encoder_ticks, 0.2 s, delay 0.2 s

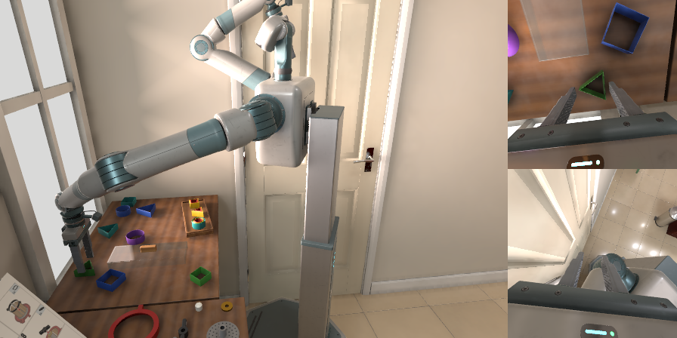R joints 114 -14 12 126 15 97 -16, 107 -313 736, -32 -27 -91, -63 77 0, 41. L joints 74 42 -106 59 -86 61 -137, 686 451 44, 0 0 -100, -44 90 0, 77. Torso joints 917. Base. Camera -245 1166 807, 31 -87 -38, -94 -33 -2
3350,1893,2190,3479,2214,3154,1868,41,2888,2530,837,2718,1065,2737,493,77,917,0,0,2048

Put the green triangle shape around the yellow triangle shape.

3350,1893,2190,3479,2213,3153,1867,41,2864,2514,842,2685,1067,2721,470,71,917,0,0,2048
